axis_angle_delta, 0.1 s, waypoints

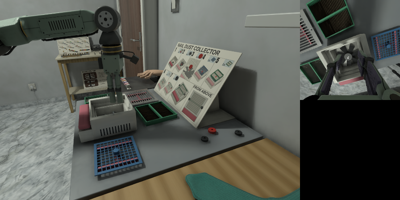R 595 197 130, 1 1 -100, -51 -86 -2, 44. Base. Camera 430 -333 362, 44 79 -43, 86 -50 -3

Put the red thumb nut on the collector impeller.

position: 7.4 -7.6 -1.2; rotation: 0.03 -0.04 1.00 35.5; gripper: 3.6
base: 0.0 0.0 0.0
